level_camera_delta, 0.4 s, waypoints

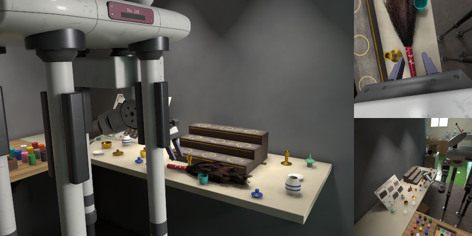R -9 412 1222, 39 88 -26, -55 0 -83, 45. Base. Camera 485, 0 20 98, 100 2 0

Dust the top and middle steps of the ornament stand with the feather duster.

R504547513500503500500 B500500500
